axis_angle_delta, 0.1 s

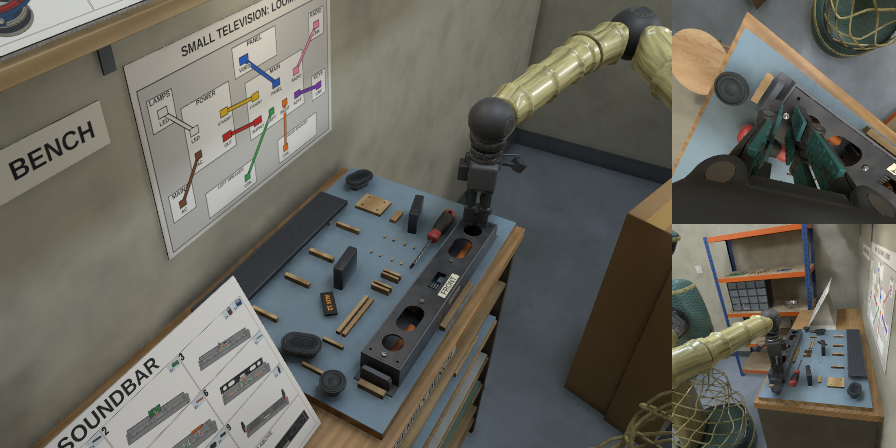R 533 -351 88, -1 0 -100, 5 100 0, 15. Base. Camera 631 727 897, 15 -77 -62, -98 -18 -1

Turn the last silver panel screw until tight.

position: -0.1 0.5 0.0; rotation: 0.02 -0.01 1.00 26.7
base: 0.0 0.0 0.0
